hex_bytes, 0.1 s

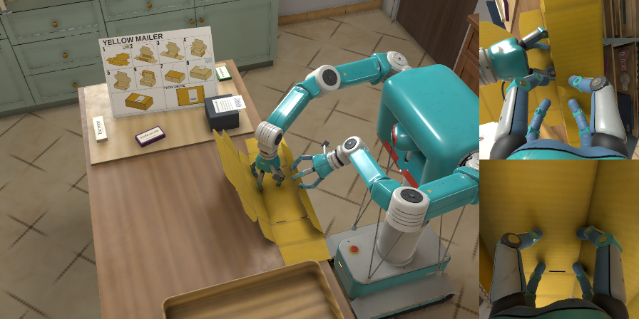R 71 1314 1122, -1 100 0, -87 -1 50, 70, tips 0 -42 123, 43 0 123, 0 42 123, -42 0 123. L 171 1254 1082, -79 61 6, 48 56 67, 44, tips 0 28 123, 28 0 123, 0 -29 123, -31 0 124. Base. Camera 1329, -1 73 68, 100 2 0

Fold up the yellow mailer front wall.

8008008008008008006FE8008008008008008008008008008008008007DB87F761800800800A5A800800800800800800800800800800800800800800800
